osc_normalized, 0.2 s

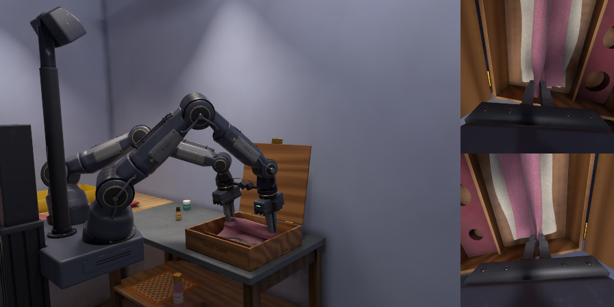R 512 -451 82, 17 0 -99, 99 0 17, 7. L 511 -249 84, 16 0 -99, -99 0 -16, 11. Base. Camera -480 -1206 494, 72 69 -12, 69 -72 -3

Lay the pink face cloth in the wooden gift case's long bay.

[0.177, -0.001, -0.121, 0.000, -0.106, 0.001, 0.93, 0.178, 0.001, -0.121, 0.001, -0.107, 0.000, 0.99, 0.000, 0.000, 0.000]
